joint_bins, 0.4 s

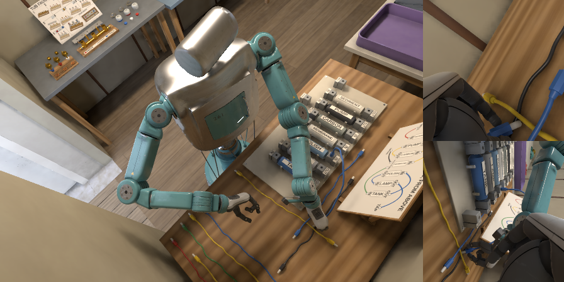R joints 49 57 -54 115 76 -41 -69, 501 -161 183, 70 12 -71, -17 99 0, 18, tips 15 24 124, 15 71 126, 7 44 74. L joints 60 -3 -59 41 11 -52 40, 652 47 27, 9 14 -99, -99 14 -7, 7, tips 15 -31 124, 15 -62 125, 7 -44 74. Torso joints 358. Base. Camera 674 -234 1147, -49 11 -87, 54 82 -20

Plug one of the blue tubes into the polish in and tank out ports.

128 128 128 128 128 128 128 48 128 128 128 128 128 128 128 128 128 128 128 128 128 128 128 128 0 129 123 127 129 133 127 128 128 128 128 128 128 128
